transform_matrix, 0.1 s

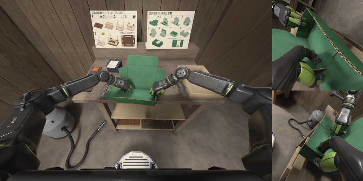R 480 -140 914, 1 0 -100, 8 100 1, 2, tips 16 45 121, 23 63 126, 6 62 125, -10 43 56, -22 41 51. L 562 78 888, 42 -6 -90, 14 99 -1, 34, tips 15 -22 124, 23 -71 126, 6 -71 125, -10 -40 62, -21 -39 59. Base. Head 0 49. Camera 100 0 1409, 66 0 -75, 0 -100 0
right matrix: -0.997 0.083 0.012 0.480 0.083 0.997 0.004 -0.140 -0.011 0.005 -1.000 0.914; gripper: 0.002; thumb: 0.016 0.045 0.121; index: 0.023 0.063 0.126; middle: 0.006 0.062 0.125; ring: -0.010 0.043 0.056; little: -0.022 0.041 0.051
left matrix: -0.896 0.137 0.422 0.562 0.121 0.991 -0.065 0.078 -0.427 -0.007 -0.904 0.888; gripper: 0.034; thumb: 0.015 -0.022 0.124; index: 0.023 -0.071 0.126; middle: 0.006 -0.071 0.125; ring: -0.010 -0.040 0.062; little: -0.021 -0.039 0.059
base: 0.000 0.000 0.000
head: -0.002 0.851

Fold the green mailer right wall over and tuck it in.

right matrix: -0.997 0.082 0.009 0.480 0.082 0.997 0.000 -0.141 -0.009 0.001 -1.000 0.913; gripper: 0.000; thumb: 0.022 0.079 0.099; index: 0.020 0.041 0.117; middle: 0.005 0.046 0.117; little: -0.022 0.041 0.052
left matrix: -0.900 0.136 0.414 0.561 0.125 0.991 -0.054 0.079 -0.417 0.003 -0.909 0.875; gripper: 0.035; middle: 0.006 -0.072 0.125; ring: -0.010 -0.040 0.066
head: 0.000 0.848
